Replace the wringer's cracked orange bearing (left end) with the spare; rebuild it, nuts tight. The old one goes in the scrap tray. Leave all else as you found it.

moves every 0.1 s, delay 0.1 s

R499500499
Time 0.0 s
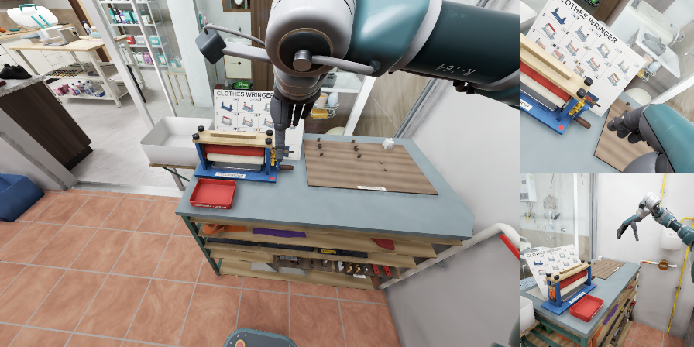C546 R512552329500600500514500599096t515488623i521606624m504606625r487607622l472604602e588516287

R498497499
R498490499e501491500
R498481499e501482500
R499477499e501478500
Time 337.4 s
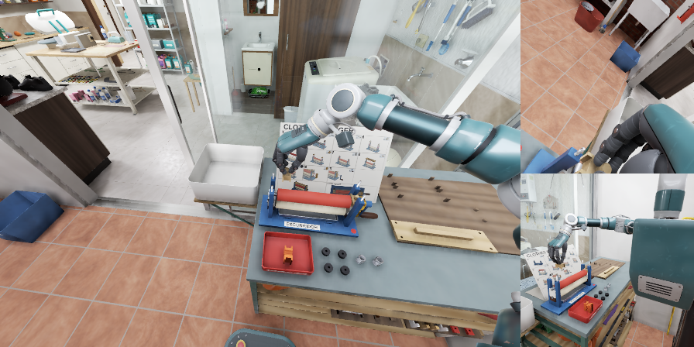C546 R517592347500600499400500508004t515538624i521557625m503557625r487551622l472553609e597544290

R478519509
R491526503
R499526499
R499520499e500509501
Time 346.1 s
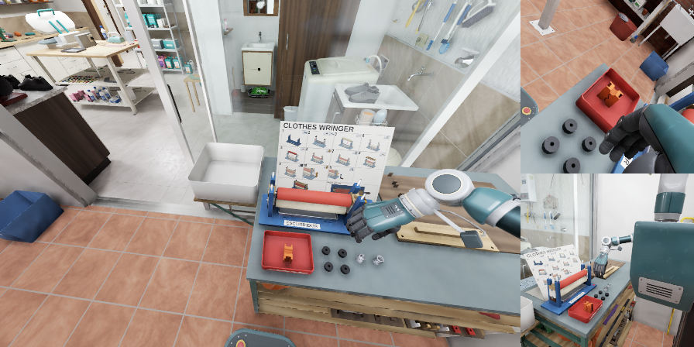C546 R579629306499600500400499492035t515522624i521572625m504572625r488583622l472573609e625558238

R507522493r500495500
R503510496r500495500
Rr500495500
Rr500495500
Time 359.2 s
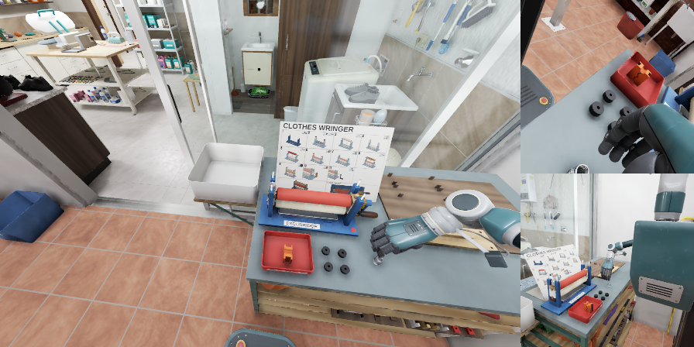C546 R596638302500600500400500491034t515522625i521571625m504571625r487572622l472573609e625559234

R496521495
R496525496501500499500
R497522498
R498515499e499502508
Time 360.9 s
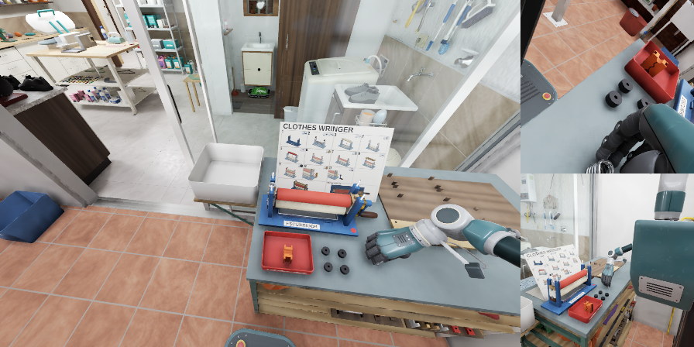C546 R595650301500600501400500491017t515531625i521562626m504563625r487559622l472563609e625562237

Rm500495500r500494500l500495500
Rt500505499i500496499m500500499r500500499l500498500
Rt501510498i500494498m500500499
R499498499t500508499i500496499m500501499
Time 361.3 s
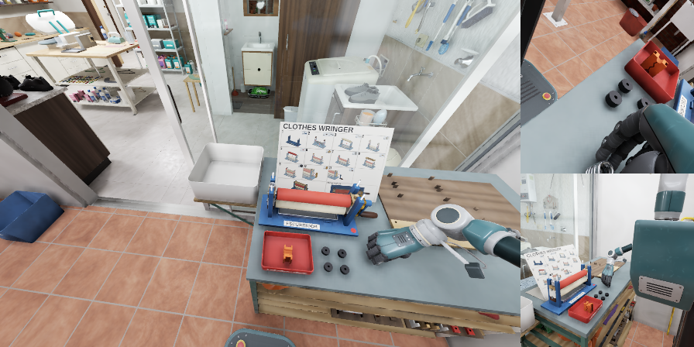C546 R595650301500600501400500491016t515530624i521562626m504561625r487554621l472558609e625562237

R499492500t500507499i500496499m500499500
R499483500i499495499
R499469499t501507498m500497499
R499456499
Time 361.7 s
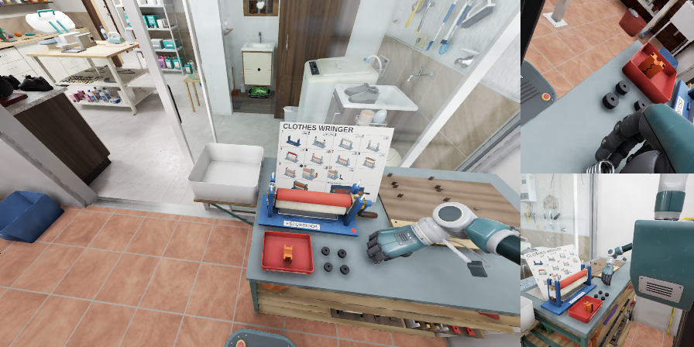C546 R595645301500600501400500491016t515532624i521562626m504562626r487556621l472558609e625560234

R497448503
R496445507t501508498i500494498
R494445511t501509498
R494445513499500501500t501510498i500493498
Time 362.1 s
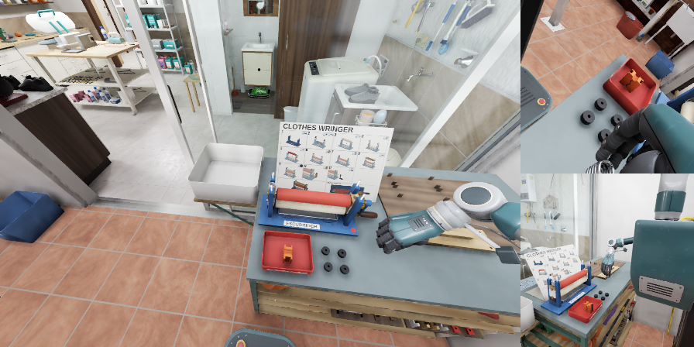C546 R594624304501600501400501491015t515532624i521562626m504562625r487556621l472558609e625557232

R493446515
R492447517t501509498
R488453525t501509497m500497499
R485462534
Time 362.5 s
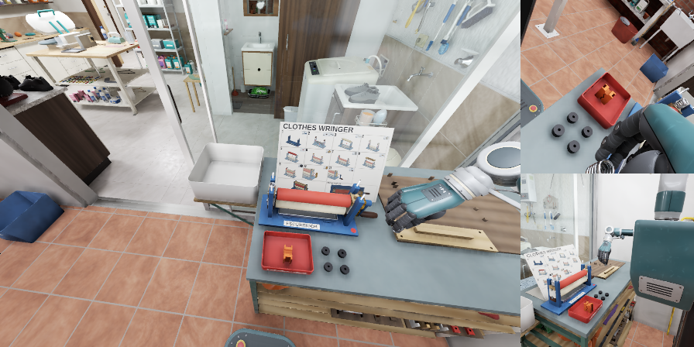C546 R592602310500600500400500491015t515532625i521562626m504562625r487556621l472558609e625554239

R482476544
R480487548500499500500
R479496548
R481502544
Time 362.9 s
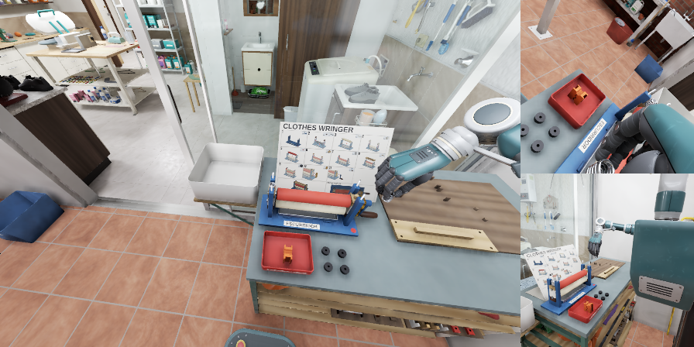C546 R585593329499600500401499490015t515532624i521562626m504562625r487556621l472558609e619553259

R486510531
R492519516
R497528505
R498534501e500498502
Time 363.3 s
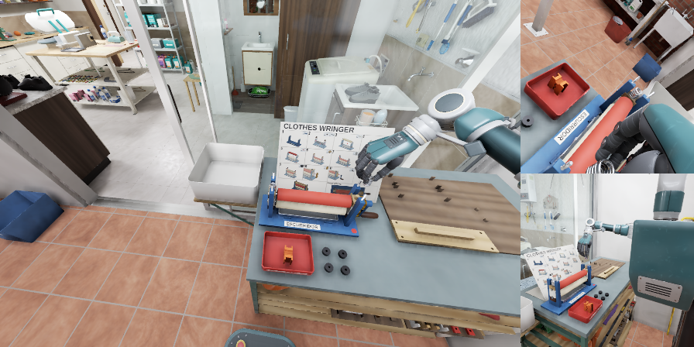C546 R580599340500600500401500490015t515532624i521562626m504562625r487556621l472558609e616556267

R499530499e500496501
R499520499e500499500
R498511499e499506501
Re500501500
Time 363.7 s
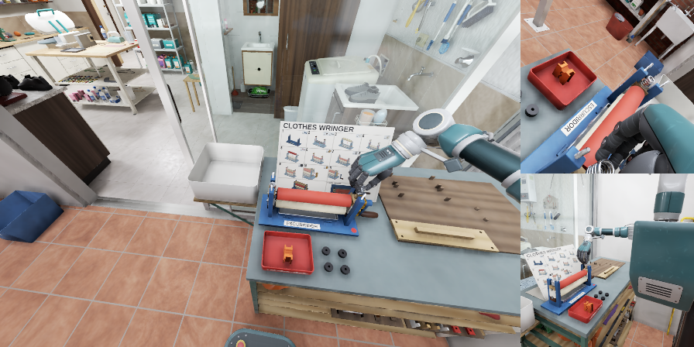C546 R580609340500600500401500490015t515532624i521562626m504562625r487556621l472558609e615555267

hold
hold
R499502498498500500500
R499506498497500500500
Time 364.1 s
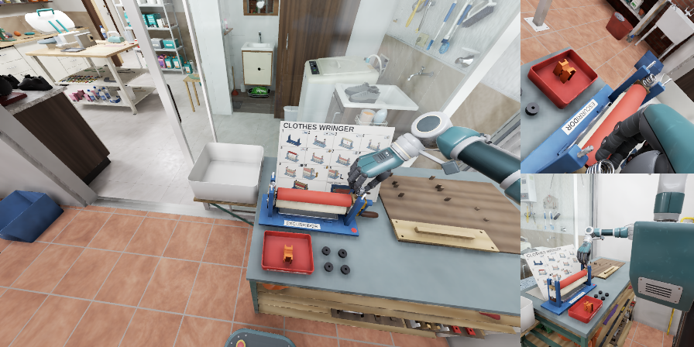C546 R580609340500600500401500490015t515532624i521562626m504562625r487556621l472558609e615555267

R499509499497500500500
R499509499
R499509499
R498508498
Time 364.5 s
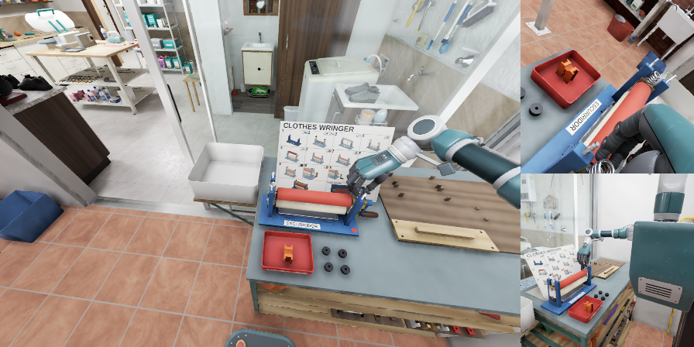C546 R580613340499600497401499490015t515532624i521562626m504562625r487556621l472558609e614556268

R498505498
hold
hold
R499499499
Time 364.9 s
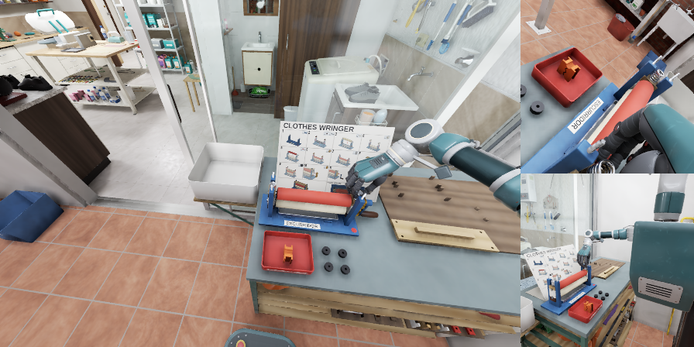C546 R580614340499600497401499490015t515532624i521561626m504561625r487556621l472558609e615557269

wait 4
R499500499t500505499i500496499m500499500
R499501499t501500500i500499500m500499500
Rt500499500i500501500m500501500r500501500l500501500
Rt500498500i500502500m500502500r500502500l500502500
Rt500498500i500503500m500503500r500503500l500503500
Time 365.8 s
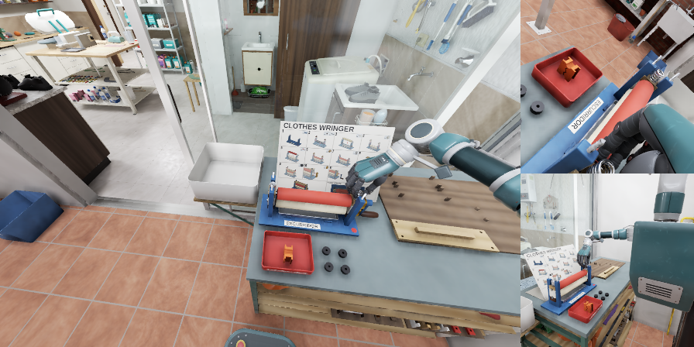C546 R580615340500600497401499490018t515530624i521563626m504563625r487557621l472559609e614557269

Rt500497500i500503500m500503500r500504500l500504500
Rt500493500i500509500m500508500r500511500l501510500
R498499499i500507500r500512500l501511500
Rl500510500
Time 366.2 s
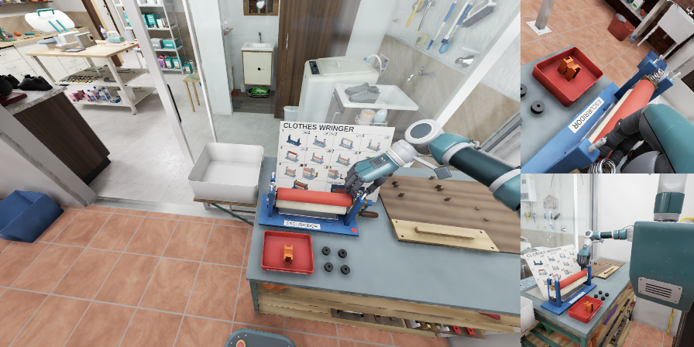C546 R580615340500600497401499490031t515524624i521570626m504570625r487567621l473568609e614557269

hold
hold
Rl500501500
R499495499
R499488499
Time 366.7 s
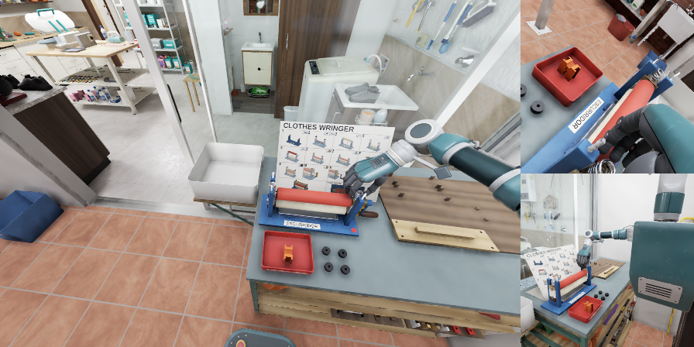C546 R580615340500600497401499490034t515522624i521572626m504571625r487571621l472573609e614557269

R499477499
R498465498
R500460498500503500500
R503465497500509500500e504486492
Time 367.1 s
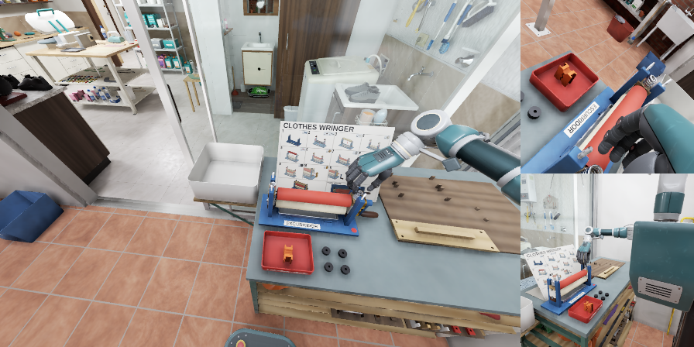C546 R580604340499600497400499490034t515522624i521572626m504571625r487571621l472574609e615553267

R513476495500516500500
R528486492500521501500
R541497489500526501500
R548506488501529500500
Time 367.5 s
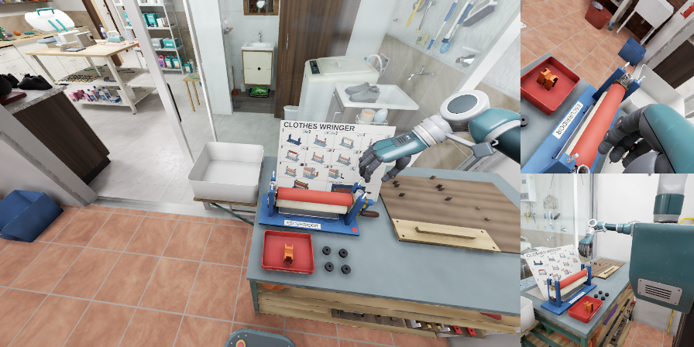C546 R589595338498600497401498515034t515522624i521572626m504571625r487571621l472574609e620550257

R550513487501530500500
R549519487501531500500e510504462
R547524488501531500500
R545527488501530499500
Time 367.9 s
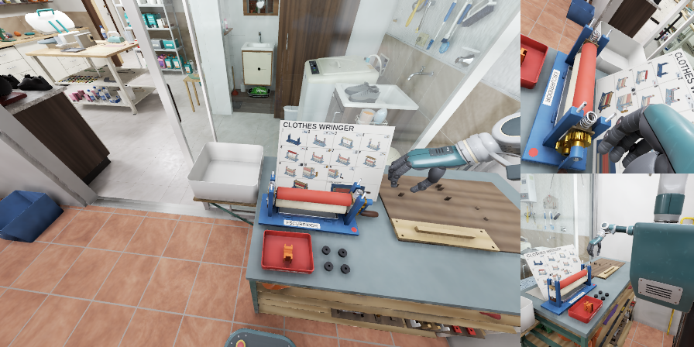C546 R609602334497600499417498555034t515522624i521572626m504571625r487571621l472574609e624553241

R544529488500530499500
R544529488500530499500
R544529488501530499500
R544529488501530499500
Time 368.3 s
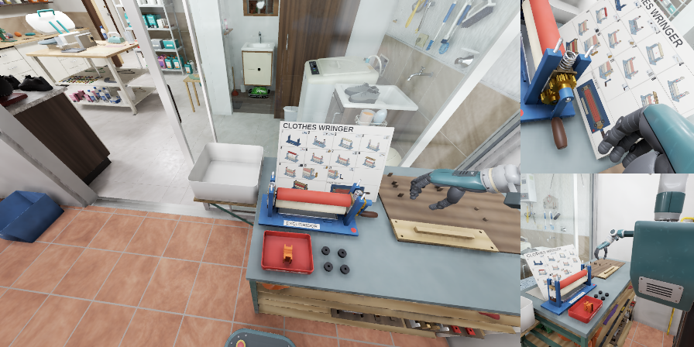C546 R628614329497600501448498585034t515522624i521572626m504571625r487571621l472574609e625556231

R544529488501530499500
R544529489501530499500
R542527490501528499500
R538524490500525499500
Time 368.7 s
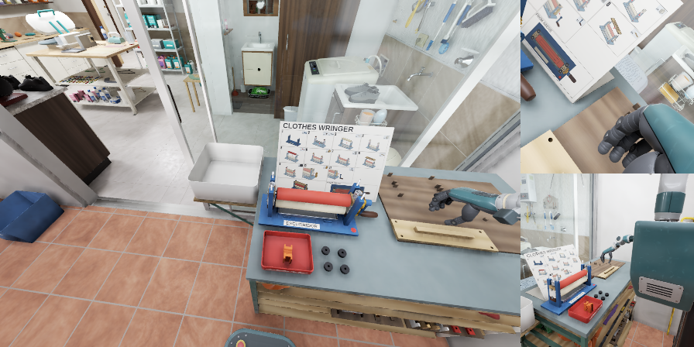C546 R647627325499600502488497599034t515522624i521572626m504571625r487571621l472574609e625557226

R529519492500520499500
R519513494501514499500
R510507497501508499500
R504502498500504499500
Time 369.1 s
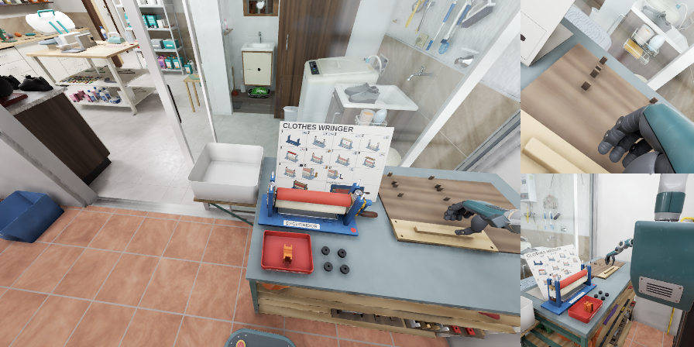C546 R658634322500600503514497599034t515522624i521572626m504571625r487571621l472574609e625558227

hold
hold
hold
hold
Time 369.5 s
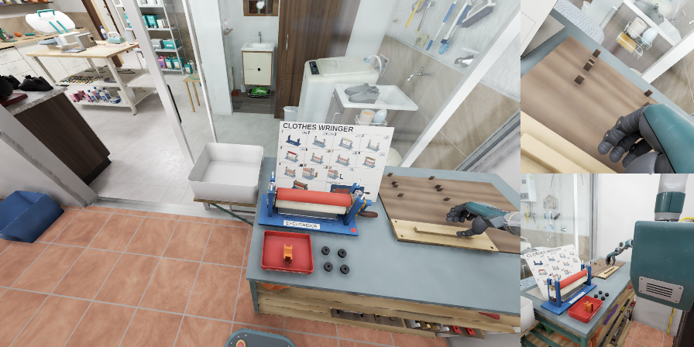C546 R659635322501600503516497599034t515522624i521572626m504571625r487571621l472574609e625558227

R497498499
R497498500
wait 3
R498505499
R499513500500499500500
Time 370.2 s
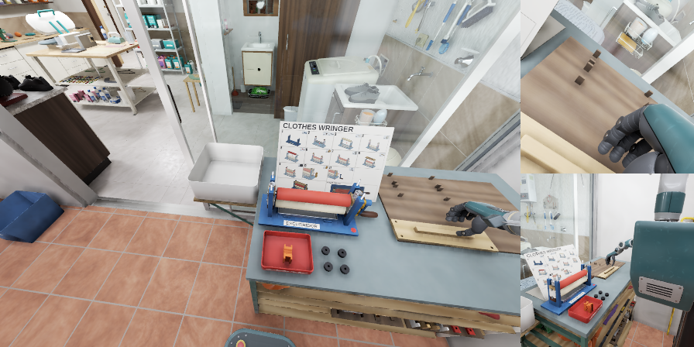C546 R659635322501600503516497599034t515522624i521572626m504571625r487571621l472574609e625558227

R499522501
R499527501
R498523500500500500500e500505515
R498515499
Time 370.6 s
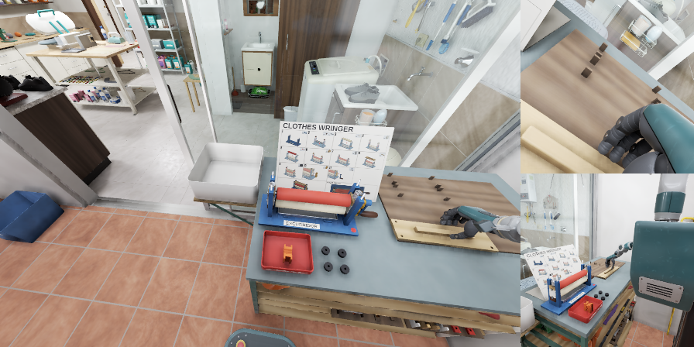C546 R659644323500600503515497599034t515522624i521572626m504571625r487571621l472574609e625560232

R498505499
hold
hold
hold
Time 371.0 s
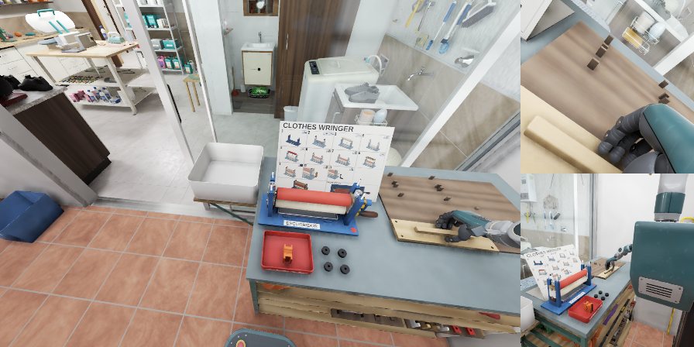C546 R659647323500600503515497599034t515522624i521572626m504571625r487571621l472574609e625560233

Rt500505500i500493499m500495500r500496500l500495500
hold
Rt500505500i500493500m500495500r500496500l500495500
R498498499t500504500i500495500m500495500r500496500l500495500
Rt500504500i500496500m500495500r500496500l500495500
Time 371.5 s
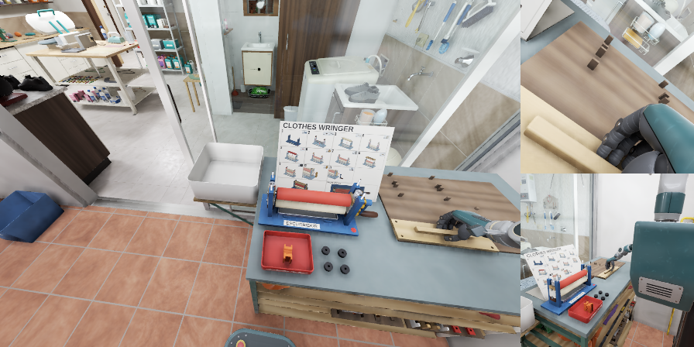C546 R659647323500600503515497599023t515527624i521565626m504566625r487567621l472568609e625560233

Rt500504500i500494500m500495500r500496500l500495500
Rt500504500i499499500m500495500r500496500l500494500
Rt500504500m500494500r500496500l500494500
Rt500503499i499497499m500499499r500493500l500494500
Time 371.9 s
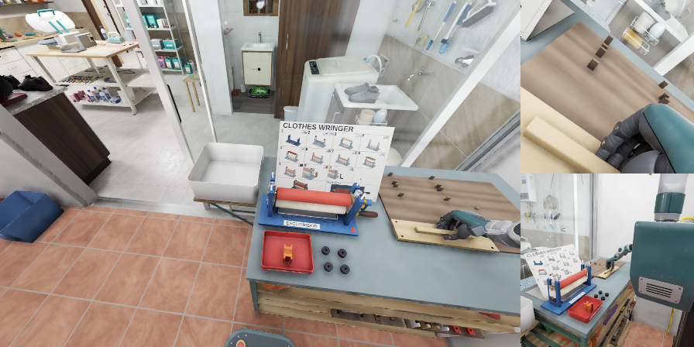C546 R659647323500600503515497599016t515531625i521562626m504561626r487562621l472562609e625560233

Rt501510497i500493498m500498498r500493500
Rt501516494i500490497m500496497r500498499
Rt501518494r501497499
R498494499i500491497r501496499
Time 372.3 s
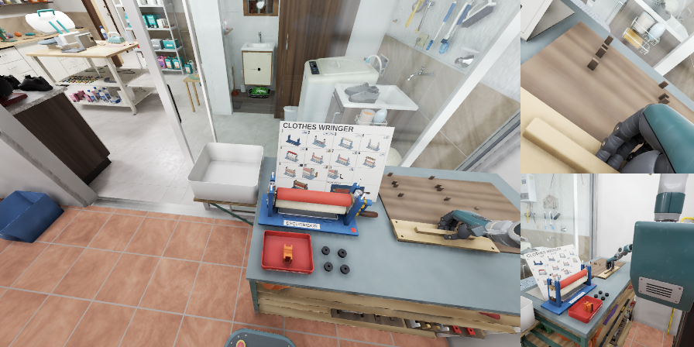C546 R659647323500600503514497599013t515532624i521560625m504560625r487560622l472557609e625560233

R498487499r501497499
R498475500r500497499
R498464500r500497499
R493456500
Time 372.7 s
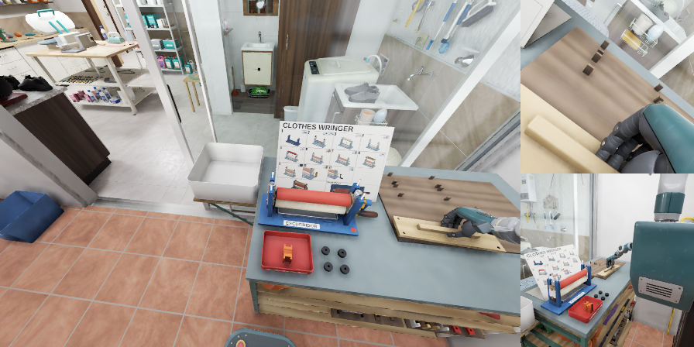C546 R659639323500600503515497599013t516532624i522560625m504560625r487559622l472557609e625558229

R483455501500499500500
R473456504
R466457506
R463456507
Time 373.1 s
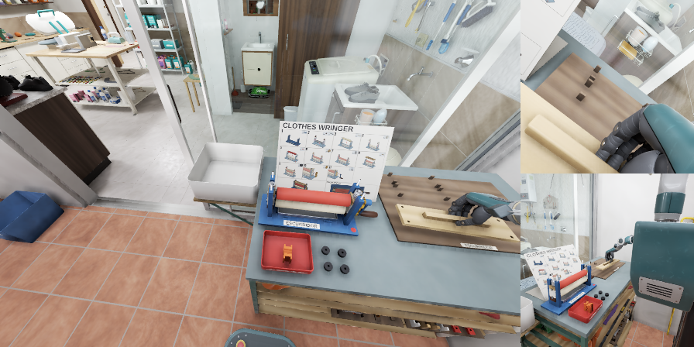C546 R650621325500600503514497599013t516532624i522560625m504560625r487559622l472557609e625556222

R462456506500499500500
R462457506
R461457506
R458460507499499501500
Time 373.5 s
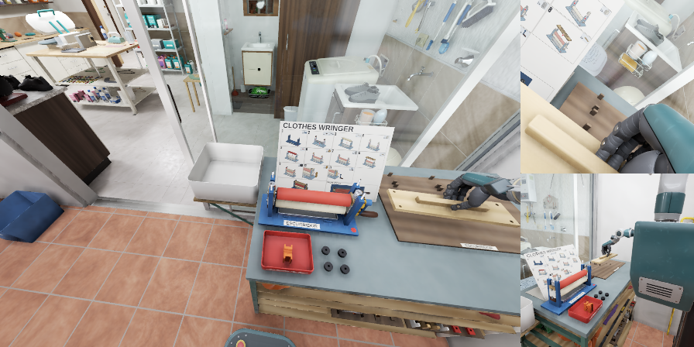C546 R635604327501600503514497599013t516532624i522560625m504560625r487559622l472557609e625555220

R454465508
R450474509500499500500
R447482510500499500500
R445490510i499490497m501497499r501496498
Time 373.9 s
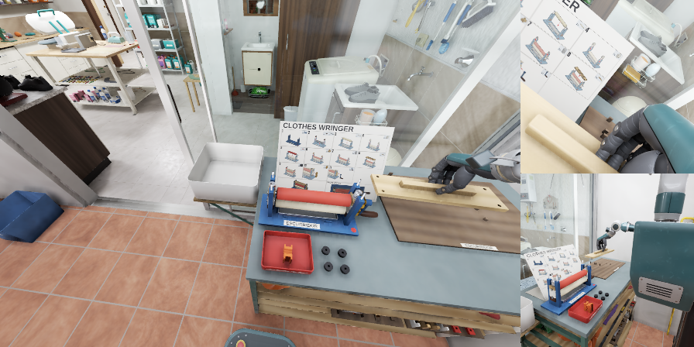C546 R616593331501600503512497599013t516532624i522560625m504560625r487559622l472557609e625553225

R444496510500499500500e499495522
R443499509500499500500e498494524
R443499509e498493527
R443499510500499500500t499517494r500498499
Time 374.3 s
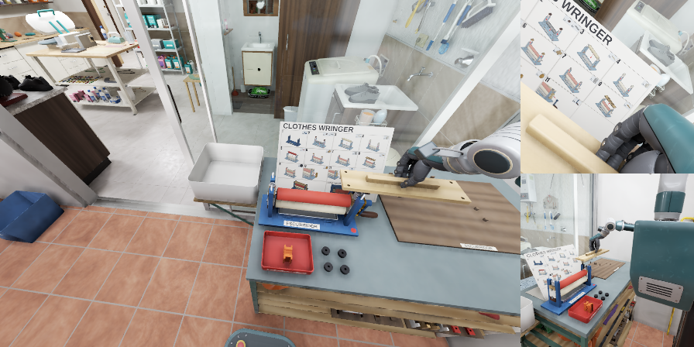C546 R593592336501600503512497599013t516532624i521560626m505560625r488558621l472557609e625551235

R443499510
R443499510499499500500
R444498509
R444499509e486491542
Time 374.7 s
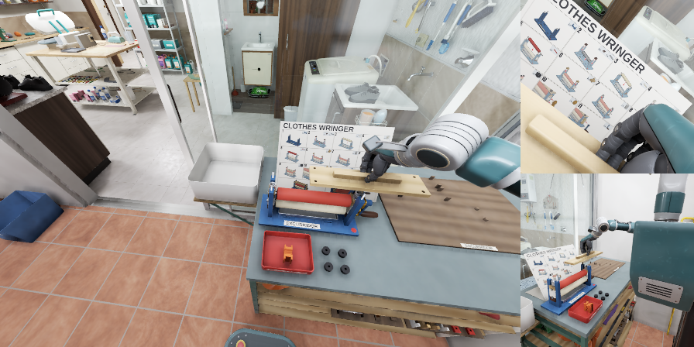C546 R571592340501600502510498599013t516532624i521560626m505560625r487559621l472557609e622549252

R444499510500499500500
R447500509
R455504507
R469508504
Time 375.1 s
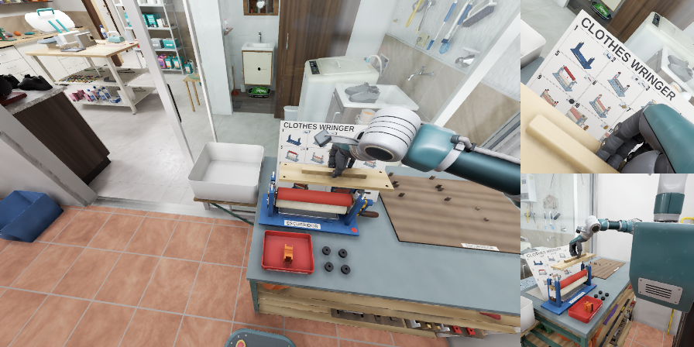C546 R550592344501600502510498600013t516532624i521560626m505560625r487559621l472557609e614546269

R484512502500499501500
R494511499
hold
R499500499
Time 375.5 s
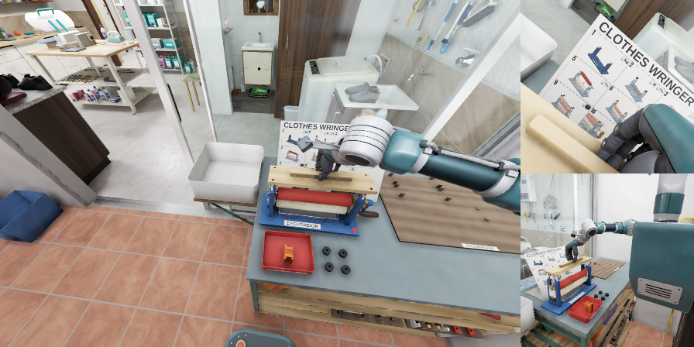C546 R546597345500600502509498600013t516532624i521560626m505560625r487559621l472557609e612548272

hold
hold
R498499499
hold
R499500498
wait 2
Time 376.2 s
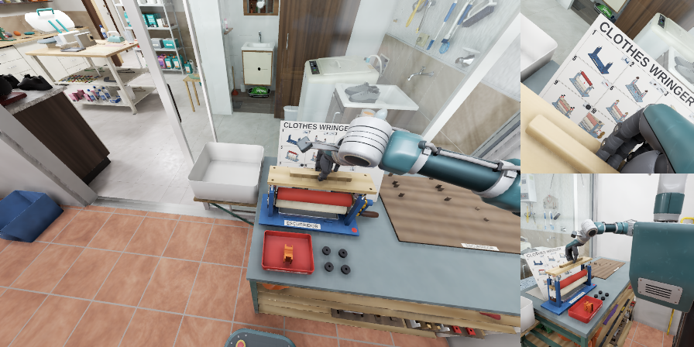C546 R546597345500600502509498600013t516532624i521560626m505560625r487559621l472557609e612548272

Rt498516495m500498500
hold
R499499500
R499501501502499501500
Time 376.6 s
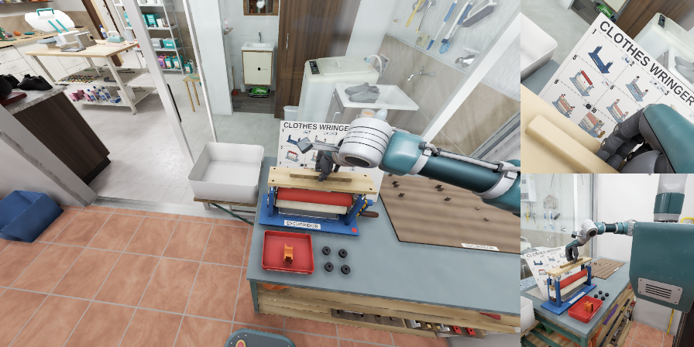C546 R546597345500600502509498600013t515532624i521560626m505560626r487559621l472557609e612548272

R500503501504498503500
hold
hold
hold
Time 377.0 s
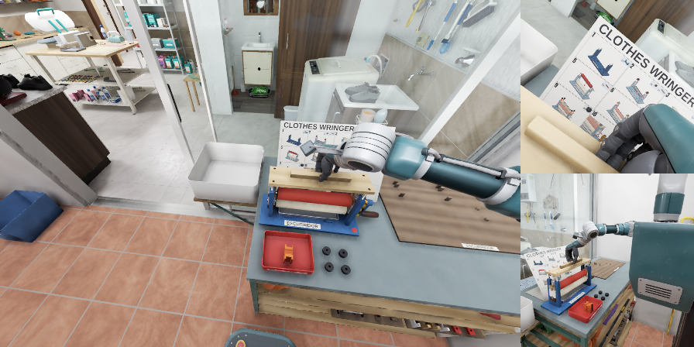C546 R546598345497600505507495600013t515532624i521560626m504560626r487559621l472557609e614549270

hold
R498500500
R498501499500502500500
R497503499
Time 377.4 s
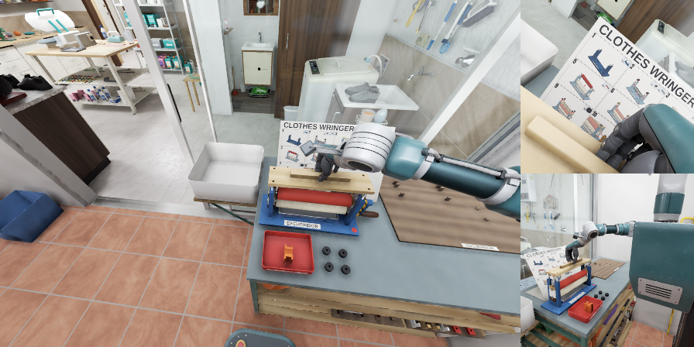C546 R546598346497600505507495600013t515532624i521560626m505560626r487559621l472557609e614550270

R497504499
R498505499
R499504499
R499504499
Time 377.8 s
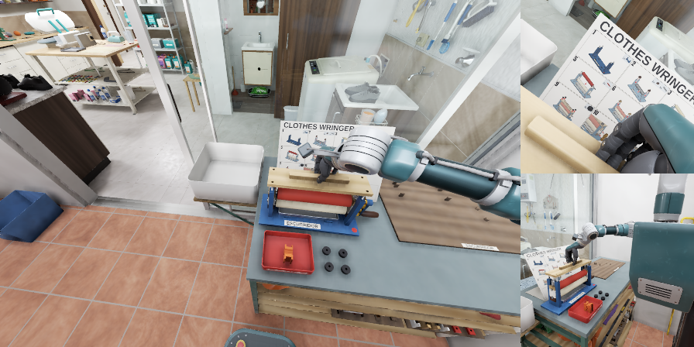C546 R546601346497600505509495599013t515532624i521560626m504560626r487559621l472557609e613551271

R499505499e501500499
R499505499e500499499
R498505499t500516495m500497499r501496498
R498505499
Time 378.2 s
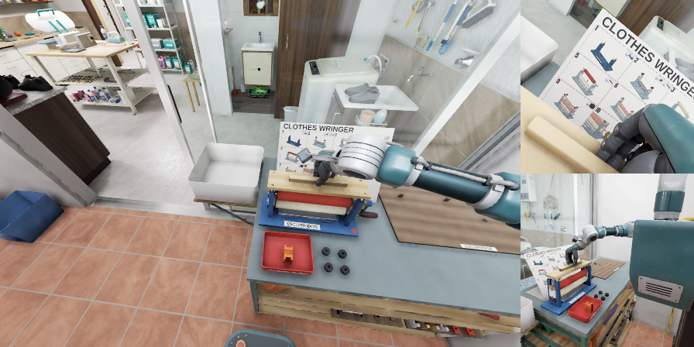C546 R546603346498600505509495599013t515532624i521560626m504560626r487559621l472557609e613550271

R499503499
R499505499
R499505499r500498499
R498504499
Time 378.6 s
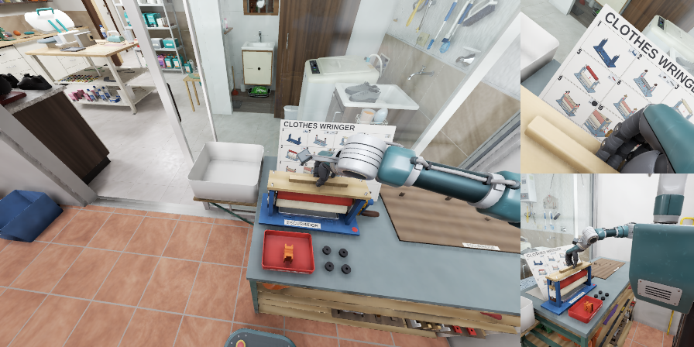C546 R546604346497600505509495599013t516532624i521560626m504560626r488559621l472557609e613551271

R499503499
hold
hold
Rt500508498i500495499m500499500r500499499
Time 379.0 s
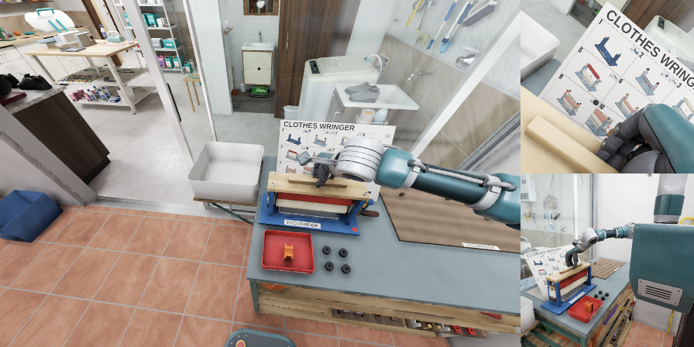C546 R546605346497600505509495599014t516531624i521560626m504560626r488560621l472557609e613551271

Rt500499500i500499500m500499500r500499500
Ri500501500m500501500r500501500l500501500
Rt500498500i500502500m500502500r500502500l500502500
Rt500498500i500502500m500503500r500503500l500503500
Rt500498500i500503500m500503500r500503500l500504500
Rt500491500i500509500m500509500r500509500l500511500
Rt499490500l500510500
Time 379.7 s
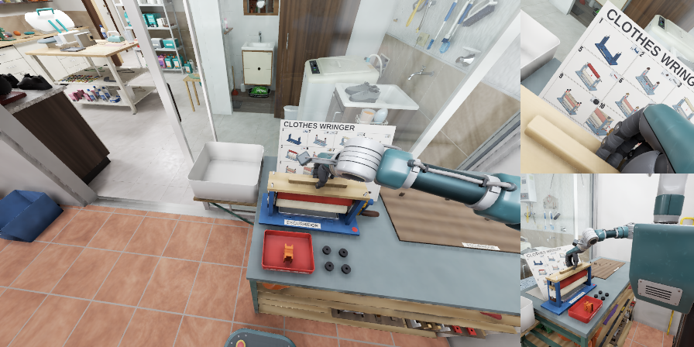C546 R546606346497600505509495599020t516529624i521563626m504564626r488563621l472561609e613551271

Rt499490500r500506501l500510500
Rt499493500i500501499m500502499l501506500
Rm500500499
hold
